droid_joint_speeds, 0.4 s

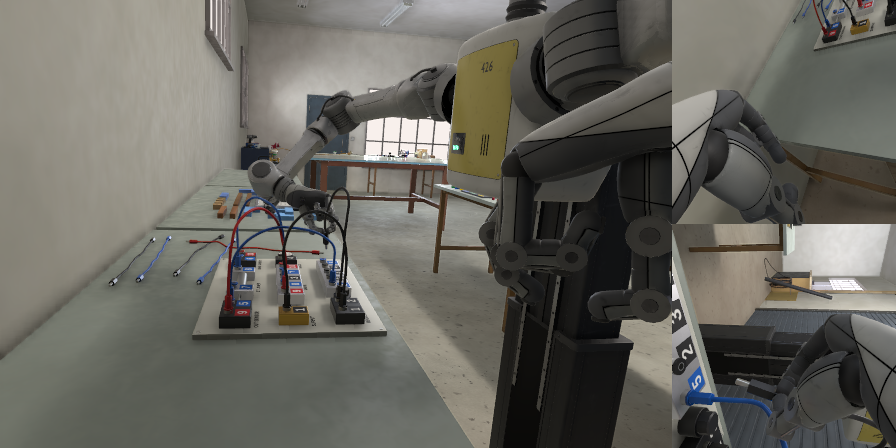R joints 52 76 -92 95 -40 90 -16, 343 -289 164, -23 78 -59, -97 -17 16, 0, tips 18 44 123, 20 58 124, 7 49 68, -11 47 60. L joints 89 135 -120 112 -41 50 99, 315 534 303, 0 0 -100, -70 71 0, 12, tips 16 -31 122, 18 -71 123, 6 -47 80, -11 -44 71. Torso joints 862. Base. Camera 499 763 400, -17 -97 -20, -99 16 5

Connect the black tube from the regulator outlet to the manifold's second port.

[-0.34, -0.12, -0.01, -0.32, 0.20, 0.08, -0.46, 1.00, 0.000, 0.000, 0.000, 0.000, 0.000, 0.000, 0.000, 0.000, 0.000, 0.000, 0.000, 0.000, 0.00, 0.00, 0.00, 0.00, 0.00, 0.00, 0.00, 0.88, 0.000, 0.000, 0.000, 0.000, 0.000, 0.000, 0.000, 0.000, 0.000, 0.000, 0.000, 0.000, 0.000, 0.000, 0.000, 0.000]
